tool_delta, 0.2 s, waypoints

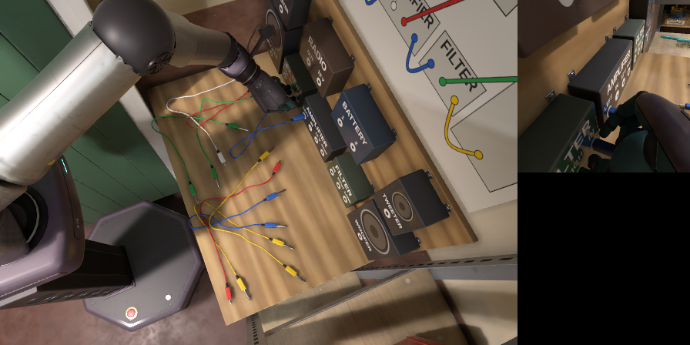R 117 776 464, 57 76 30, 47 0 -89, 12, tips 15 29 124, 15 68 125, 6 44 70, -10 41 62, -22 40 56. Base. Camera 892, 4 95 30, 100 -4 0

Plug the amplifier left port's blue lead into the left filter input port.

R499500487500500500499t500499500i500497501m500500502r500501501l500500502 B500500500
